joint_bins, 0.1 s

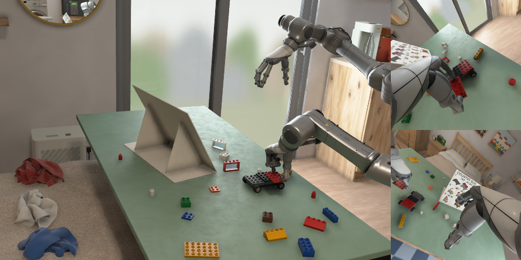R joints 66 108 -49 105 -81 68 -159, 495 -443 335, 0 0 -100, 100 0 0, 104, tips 9 -10 133, 25 112 135, 7 113 135, -11 113 131. L joints 68 11 -45 75 79 -77 -26, 627 -149 92, -5 -1 -100, 2 100 -1, 33, tips 14 -17 126, 16 -84 127, 7 -48 68, -11 -47 60. Torso joints 642. Base. Camera 1456 1011 749, -38 -86 -34, -92 38 6

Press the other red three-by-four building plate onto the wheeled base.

128 128 128 128 128 127 127 255 128 128 128 128 128 128 128 128 128 128 128 128 128 128 128 127 128 128 128 44 128 128 128 128 128 128 128 128 128 128 128 128 128 128 126 128
